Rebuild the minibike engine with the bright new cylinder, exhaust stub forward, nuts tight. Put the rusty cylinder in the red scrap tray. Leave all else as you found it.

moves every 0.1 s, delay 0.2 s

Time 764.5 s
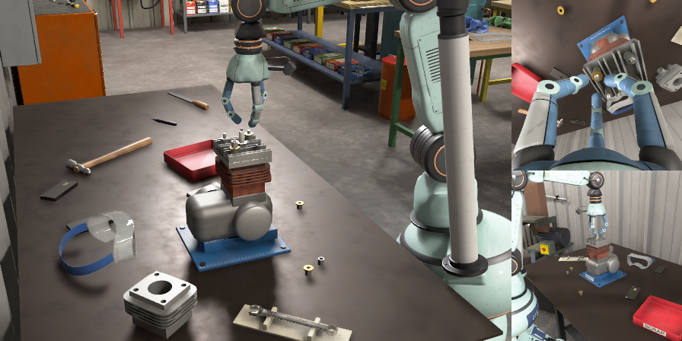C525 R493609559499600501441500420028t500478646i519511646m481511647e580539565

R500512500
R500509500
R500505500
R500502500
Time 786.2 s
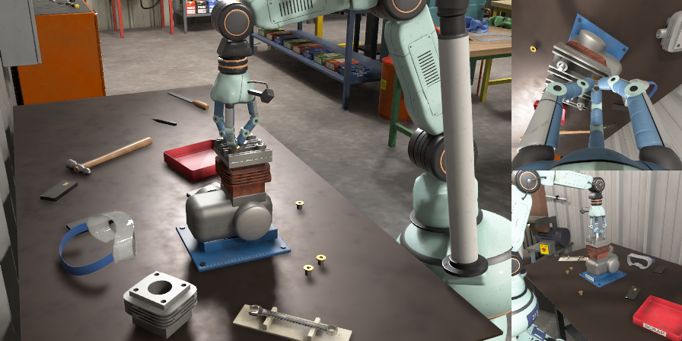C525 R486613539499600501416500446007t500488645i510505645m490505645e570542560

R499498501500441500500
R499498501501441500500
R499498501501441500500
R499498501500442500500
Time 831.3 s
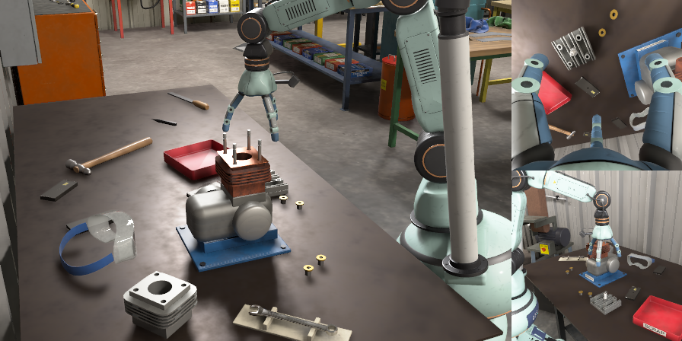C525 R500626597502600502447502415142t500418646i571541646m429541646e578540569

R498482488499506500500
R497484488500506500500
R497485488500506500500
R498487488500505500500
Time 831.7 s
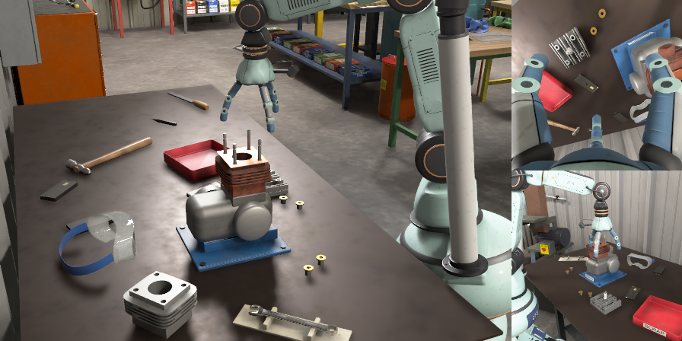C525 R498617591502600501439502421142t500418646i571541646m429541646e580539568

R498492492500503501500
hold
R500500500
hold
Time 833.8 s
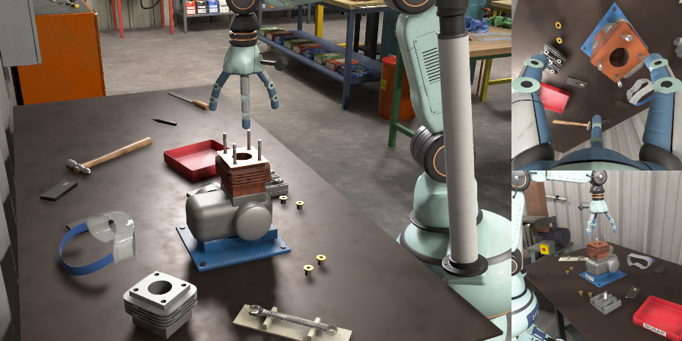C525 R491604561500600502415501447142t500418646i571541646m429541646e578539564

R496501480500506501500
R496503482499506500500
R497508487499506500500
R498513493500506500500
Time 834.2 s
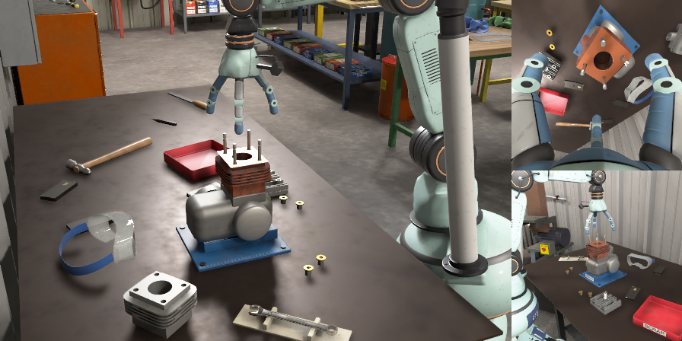C525 R489604552499600501411500454142t500418646i571541646m429541646e576540563

R500515497500505500500
R500514499500504501500
R500509500
hold
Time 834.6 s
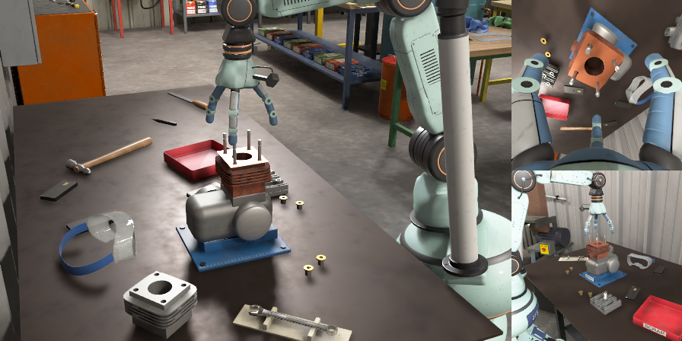C525 R488610548500600501407500463142t500418646i571541646m429541646e574541562

hold
hold
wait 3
R500506500
R500512500
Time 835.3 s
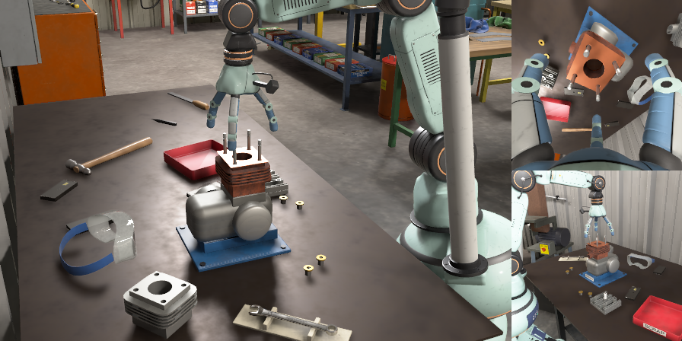C525 R488611548499600501407499464142t500418646i571541646m429541646e574541562

R500519500
R500525501
R500526501
R500524500
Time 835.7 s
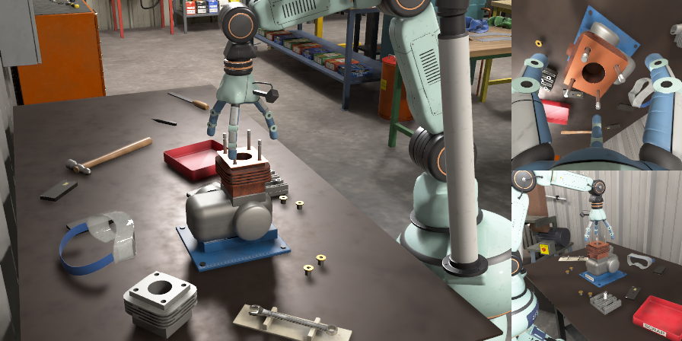C525 R488619548499600501407499464142t500418646i571541646m429541646e573541562

R500520500
R500516500
R500513500
R501511500
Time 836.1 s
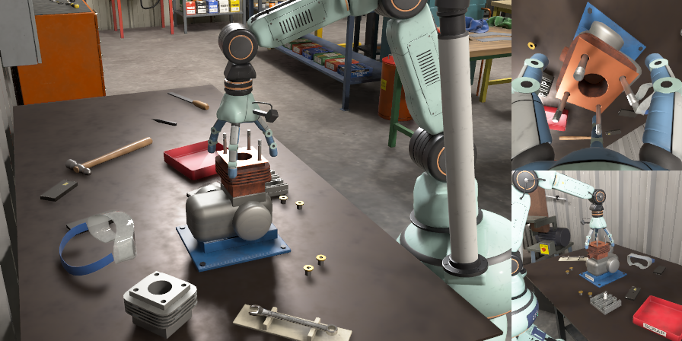C525 R488628548499600501407499463142t500418646i571541646m429541646e571542562

R500506500
R500502500
hold
Rt500505500i495497500m505497500
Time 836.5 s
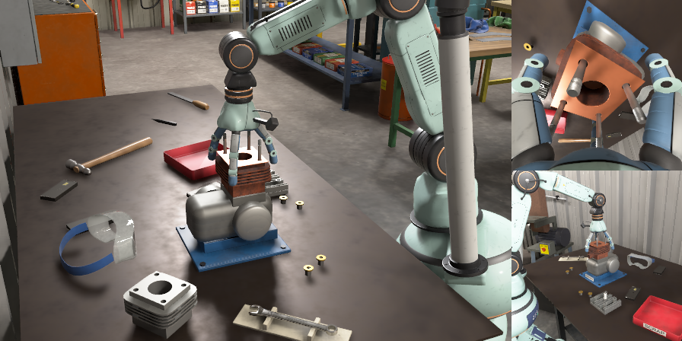C525 R488631548499600501407499463142t500418646i571541646m429541646e570542562

Rt500506500
hold
Rt500504500i496498500m504498500
Rt500503500i496498500m504497500
Rt500503500i496498500m504497500
Rt500503500i496498500m504498500
Rt500503500i501500500m500501500
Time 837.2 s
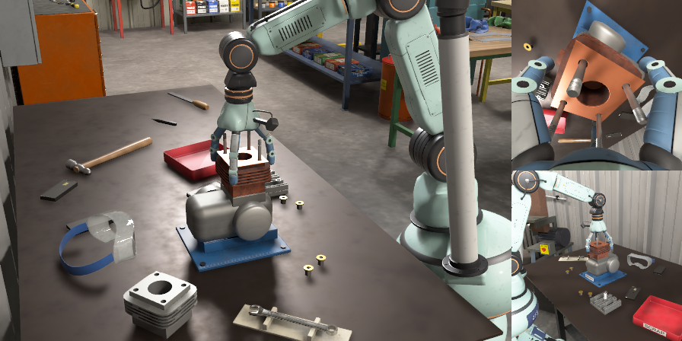C525 R488631548499600501407499463130t500427647i563537647m437536647e570542562

Rt500503500i501500500m500501500
Rt500503500
Rt500503500
Rt500503500
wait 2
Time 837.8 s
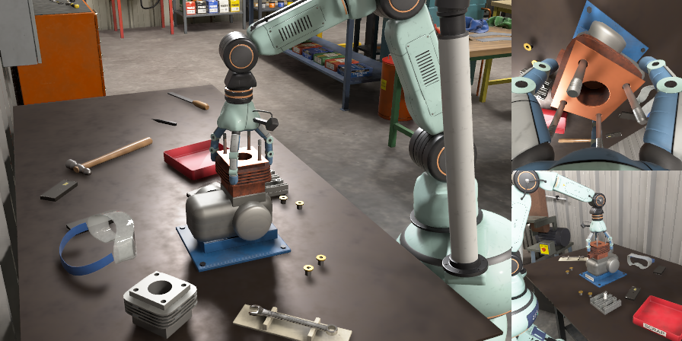C525 R488631548499600501407499464126t500433647i564537646m437537646e570542562

Rt500501500
Rt500500501i494497502m506497502
Rt500512502i479488503m520488503
Rt500525500i462479500m537478499
Rt500535497i450472494m549472493
hold
Ri451474494
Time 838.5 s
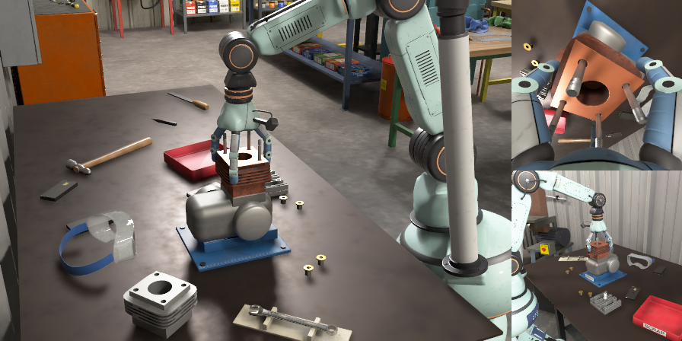C525 R488631548499600501407499463118t500437648i561533647m440533647e570542562

Rm549474493
hold
Rm549475493
hold
R500499500
R500494500
R500487500
R500478500
R500469500m548474494
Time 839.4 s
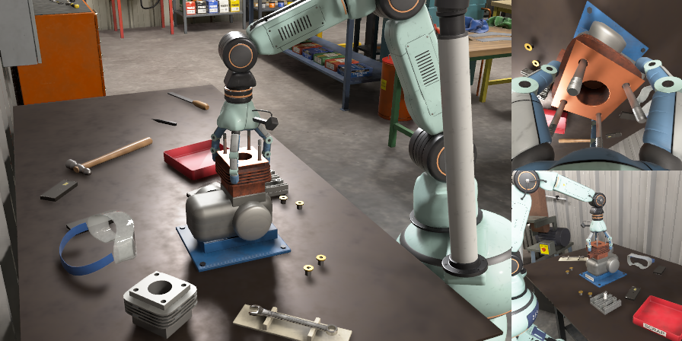C525 R488631548500600501407500464118t500437648i561533648m440533647e570542562

R500465500
R500455500
R501455501
R501461501
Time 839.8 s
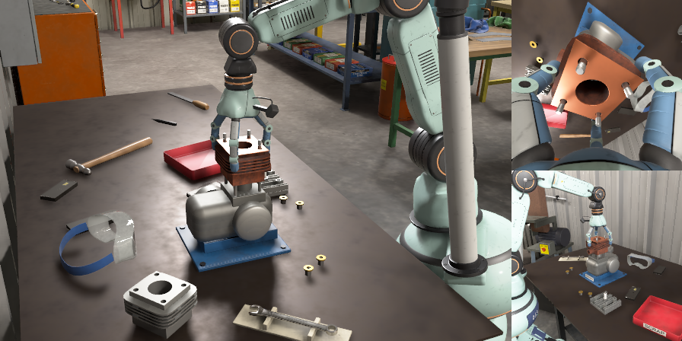C525 R488622548499600502407499463118t500437648i561532648m440533648e573541562

R500465500
R500465500
R500466501
R501469500
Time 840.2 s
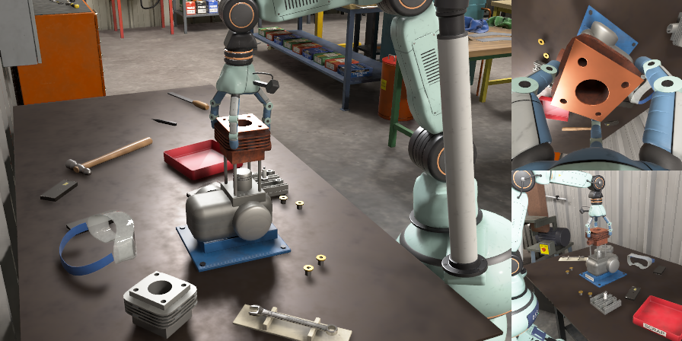C525 R488610548498600501407499464118t500437648i561532648m440532648e575540562

R501472500
R501472500
R501474500
R501478500
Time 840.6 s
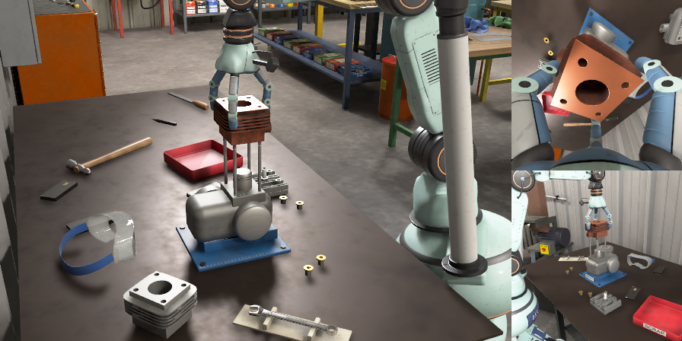C525 R488599549498600501407499464118t500437648i561532648m440533648e575540562

hold
hold
hold
hold
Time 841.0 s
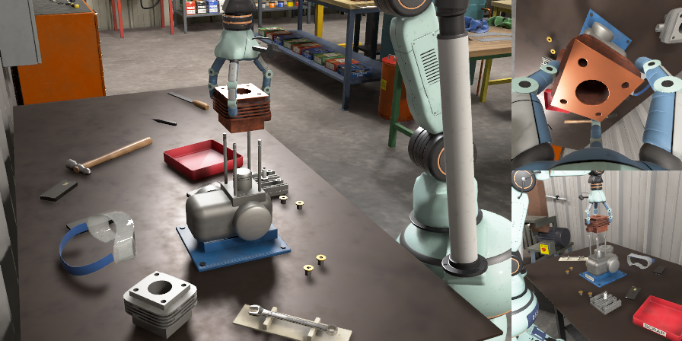C525 R488594548499600501407499464118t500437648i560533648m440533648e574540562

R501489501
R501484501
R502480500
R502480500
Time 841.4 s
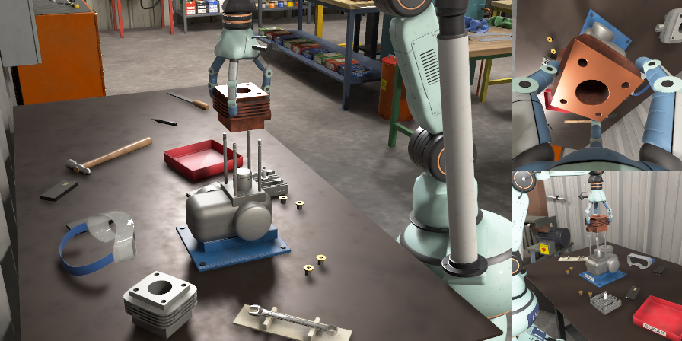C525 R488592549499600501407499464118t500437648i560533648m440533648e574541562

R501483500
R501489500
R501497500
R501503500
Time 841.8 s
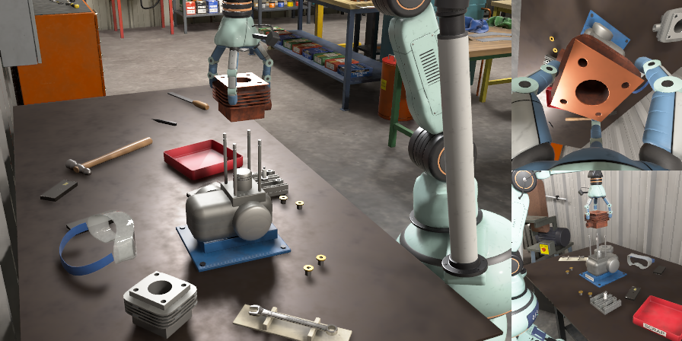C525 R488587549499600501407499464118t500437648i560533648m440533648e573541562

R501502500
hold
hold
hold
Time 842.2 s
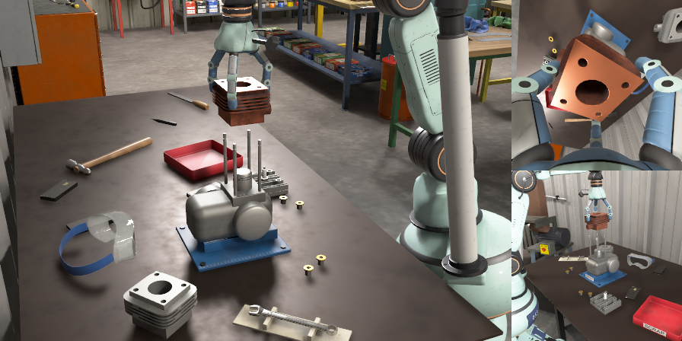C525 R488590549499600501407499464118t500437648i560533648m440533648e574541562

R502494500500499499500 B504500500
B515501500
B527503500
B531503500
B523502500
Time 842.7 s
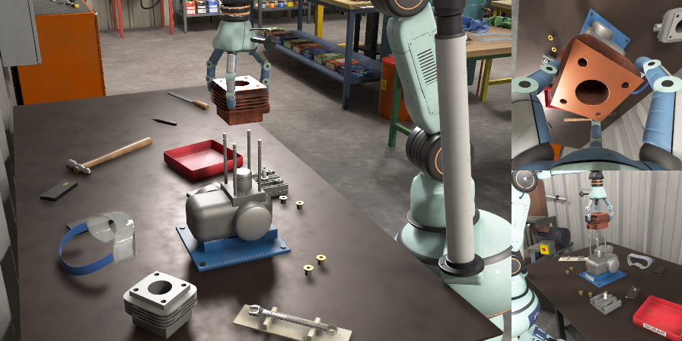C525 R484589550499600501407499463118t500437648i561532648m440533648e568541564

hold
hold
hold
R501494500
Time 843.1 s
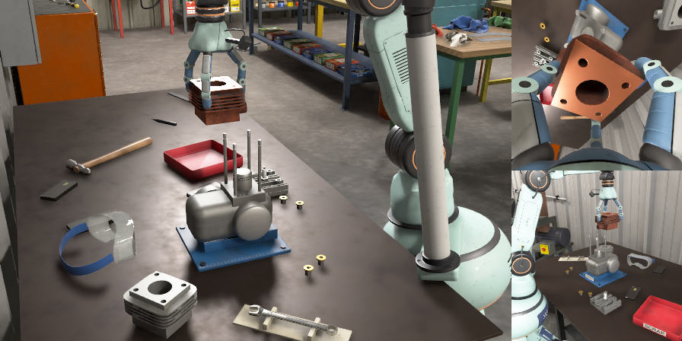C525 R476590552499600501407500463118t500437648i560533648m440533648e561541565

hold
hold
hold
R500494507
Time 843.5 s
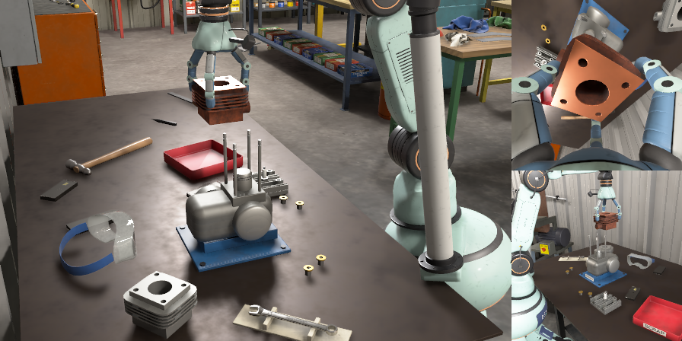C525 R476590552499600501407500463118t500437648i560533648m440533648e562541565

R497496516500499500500
R494499530500498500500
R493501540
R491503547501498499500
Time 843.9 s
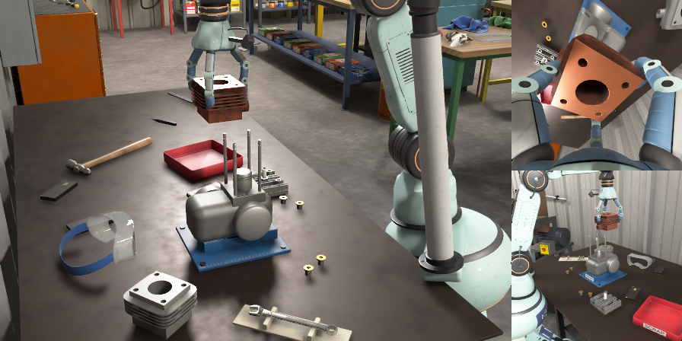C525 R476591556499600500408499462118t500437648i561533648m440533648e562541566

R490505551501497499500
R489509551501497500500
R490512549501497500500
R491516547501497500500
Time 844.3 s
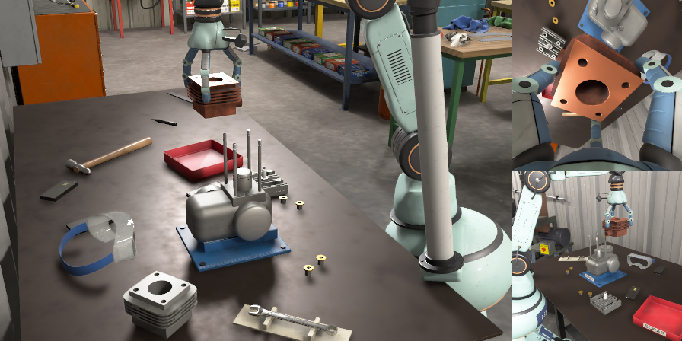C525 R471595577500600500409500459118t500437648i560533648m440533648e559542569

R491521546501498500500
R491525544501498500500
R492526541501497500500
R492527541501497500500
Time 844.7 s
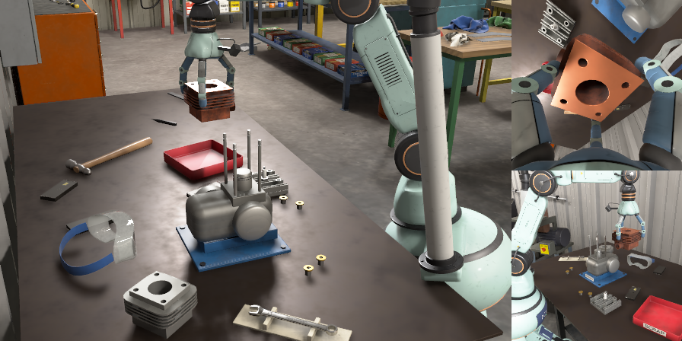C525 R467606598499600500411500455118t500437648i560533648m440533648e552546574

R492527540501498500500
R492526540501498500500
R492526540501497500500
R491527541501497500500
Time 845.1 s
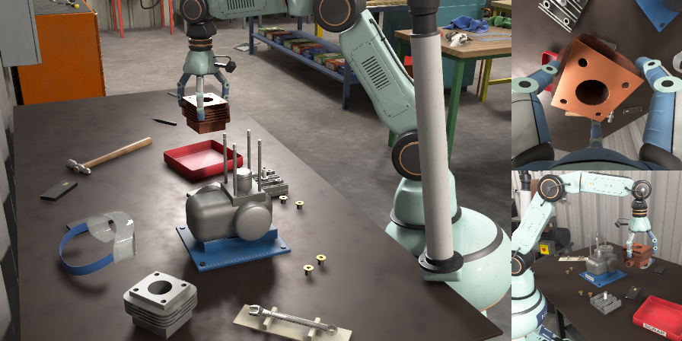C525 R463620616500600500413500451118t500437648i560533648m440533648e545551581

R492527540501498500500
R492527541501498500500
R492526541501497500500
R491526540501497500500
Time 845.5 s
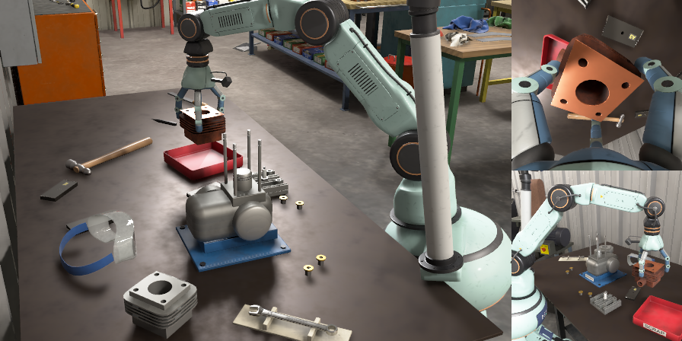C525 R460635634500600501415500448118t500437648i560533648m440533648e537560590

R492526538501498500500
R494528532501498500500
R496528522501498500500
R498522511501498500500
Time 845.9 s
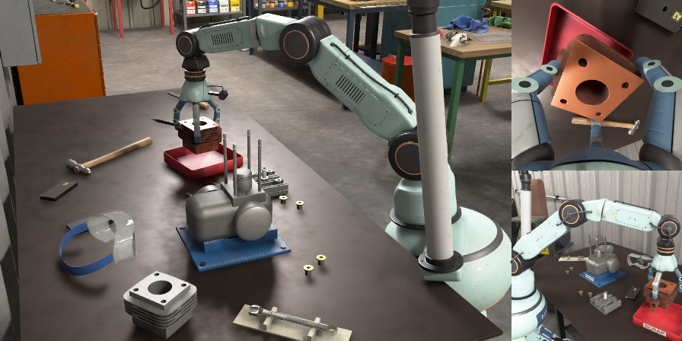C525 R456649652500600501417500444118t500437648i560533648m440533648e529574602

R500514502
R501503498
hold
hold
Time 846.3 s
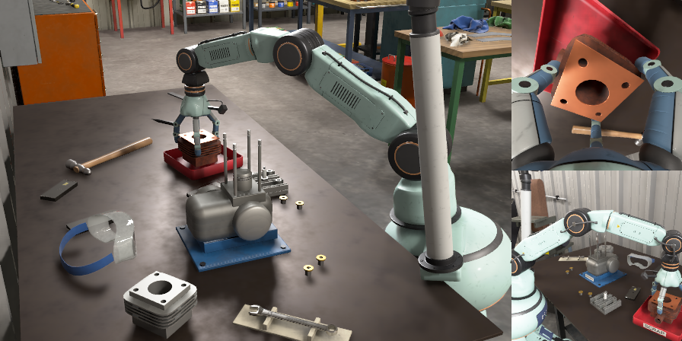C525 R455661656500600501418500443118t500437648i560533648m440533648e525582606

hold
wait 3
R502492499
hold
hold
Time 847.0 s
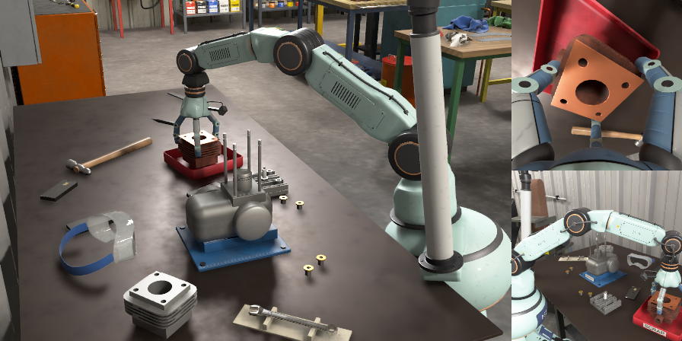C525 R455661656500600501418500443118t500437648i560533648m440533648e525582606

hold
R501497499
R501501499
R501501499
R501499499
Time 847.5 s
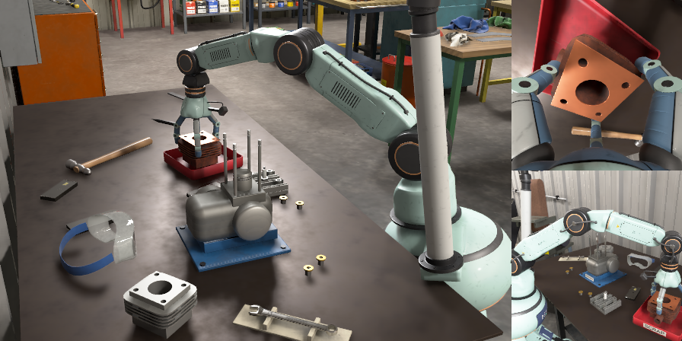C525 R455662656499600501418500443118t500437648i560533648m440533648e525582606

hold
hold
hold
R501500500500500501500t500524499i463480498m537480498
Rt500509501i487493502m513493502
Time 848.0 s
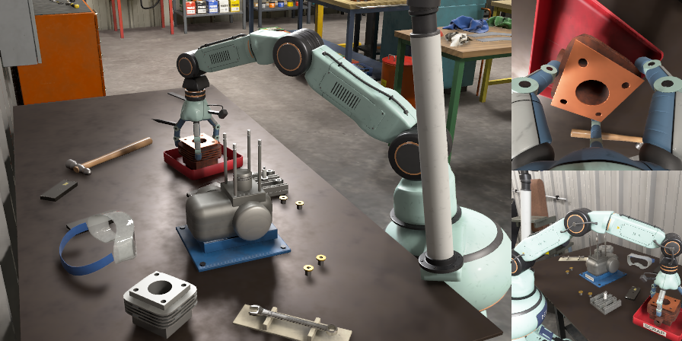C525 R455663656500600501418500443118t500437648i560533648m440533648e525582606

Rt500499500i501501500m499501500
Rt500497500i503502500m497501500
Rt500495500i504502500m496502500
Rt500481499i508506500m491506500
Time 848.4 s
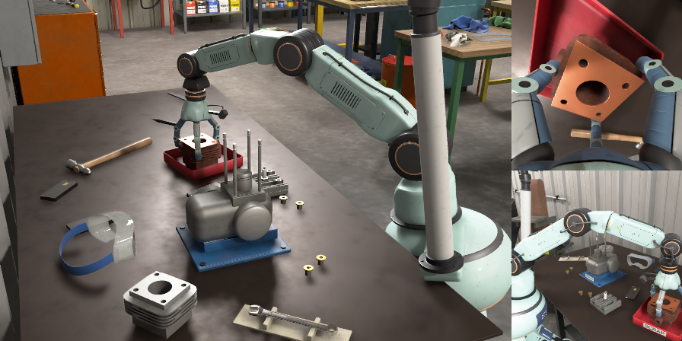C525 R455663656499600501418500443122t500435648i563534647m438534647e525582606

Rt500483499m492506500
Rt500489498m495505499
Rt500498499i501502499
hold
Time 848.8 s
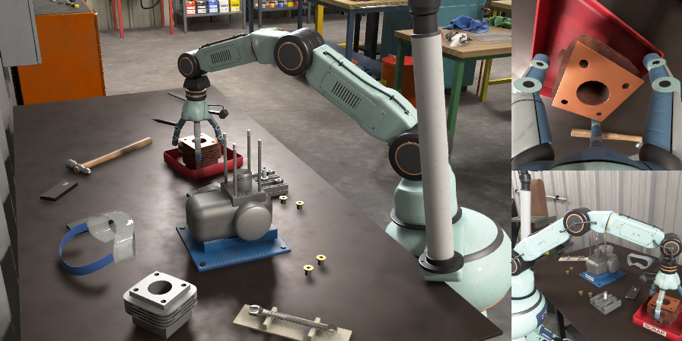C525 R455663656499600501418500443142t500418647i571540647m429540647e525582606

hold
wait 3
R500502500
hold
hold
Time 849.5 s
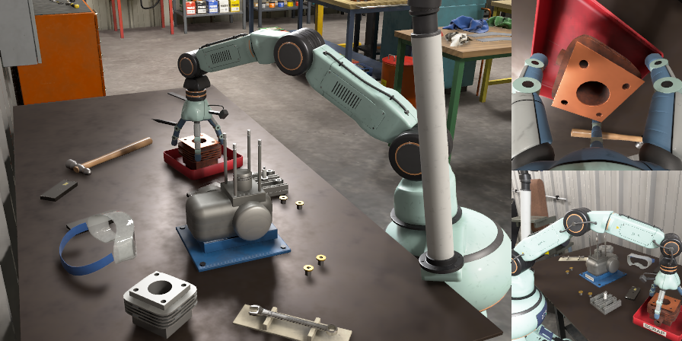C525 R455663656499600501418500443142t500418646i571541646m429541647e525582606

hold
R500494500
R500487500
R500483501
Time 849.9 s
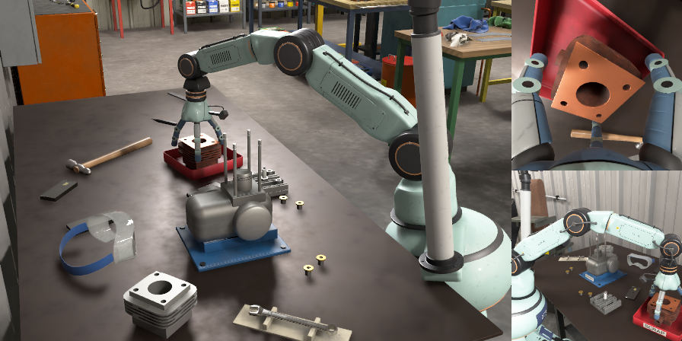C525 R455664656499600501418500443142t500418646i571541646m429541647e525582606

R500482499
R500480492499499500500
R499477483500498500500
R500476469500497499500
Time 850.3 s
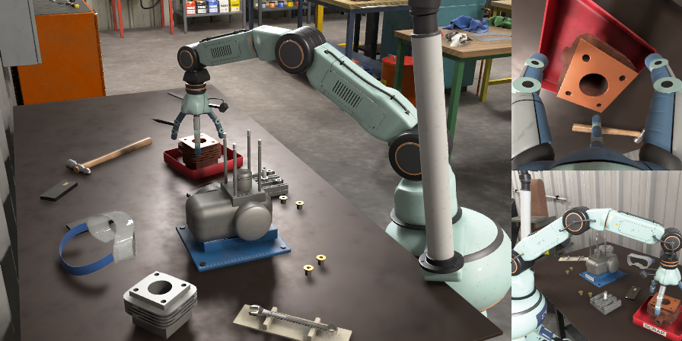C525 R455657656499600501418500443142t500418646i571541646m429541647e526580606

R500476456500497499500
R500477451500498500500
R500477451500497500500
R500477451499497500500
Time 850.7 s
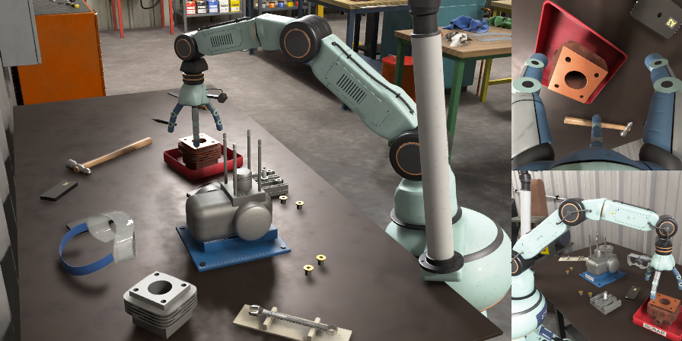C525 R455646641499600501421500439142t500418646i571541646m429541647e530568595

R500477451499497500500
R500477450499497499500
R500477450500497499500
R500477451500497500500
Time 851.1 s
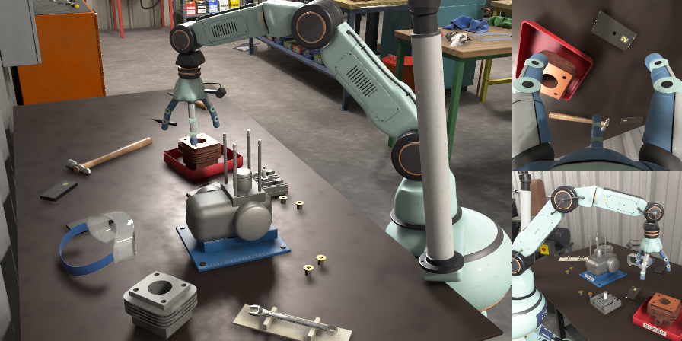C525 R455637622498600501423500436142t500418646i571541646m429541647e534561587

R500477451499497500500
R500477451499497499500
R499477452499497500500
R500477451499497500500
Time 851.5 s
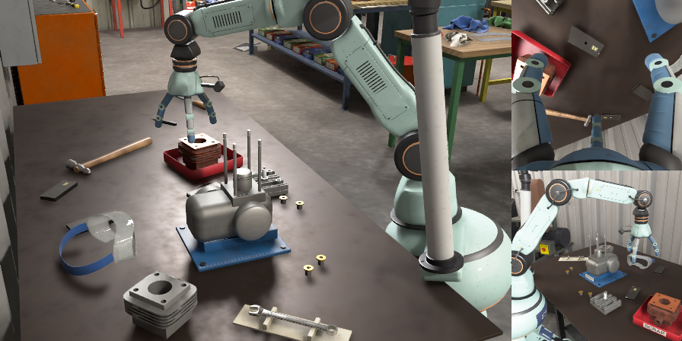C525 R454626597499600501426500433142t500418646i571541646m429541647e539554576

R501477451500497500500
R500478451500497500500
R499478451499497499500
R500480451499497499500
